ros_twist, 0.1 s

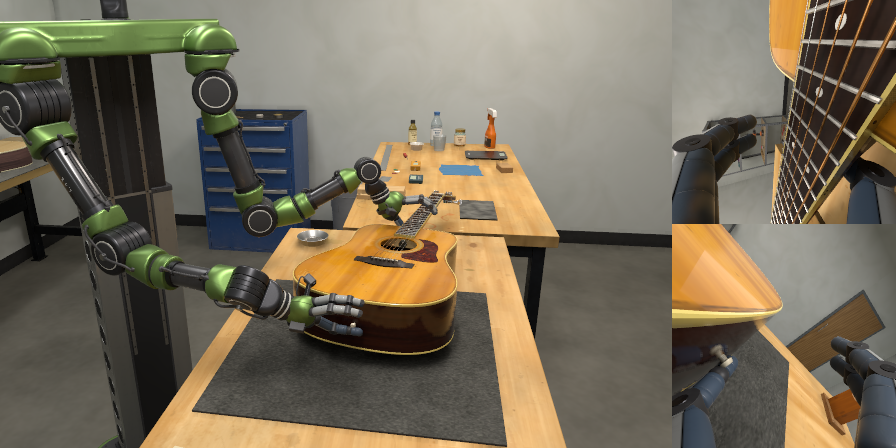R 706 222 145, 71 70 -9, 46 -36 81, 102, tips 0 -60 145, 12 59 147, -12 59 147. L 390 730 163, 66 65 -39, -29 -26 -92, 60, tips 0 39 145, 12 -38 147, -12 -37 147. Camera 1538 -411 741, -77 54 -34, 58 81 -2

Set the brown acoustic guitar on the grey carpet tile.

right_twist: {linear: {x: 0.103, y: -0.168, z: -0.004}, angular: {x: -0.01, y: 0.00, z: -0.14}}
right_gripper: {position: 0.103}
right_thumb: {thumb_x: 0.000, thumb_y: 0.000, thumb_z: 0.000}
right_index: {index_x: 0.000, index_y: 0.000, index_z: 0.000}
right_middle: {middle_x: 0.000, middle_y: 0.000, middle_z: 0.000}
left_twist: {linear: {x: 0.151, y: -0.133, z: 0.004}, angular: {x: 0.04, y: 0.03, z: -0.08}}
left_gripper: {position: 0.044}
left_thumb: {thumb_x: 0.000, thumb_y: 0.000, thumb_z: 0.000}
left_index: {index_x: 0.000, index_y: 0.000, index_z: 0.000}
left_middle: {middle_x: 0.000, middle_y: 0.000, middle_z: 0.000}
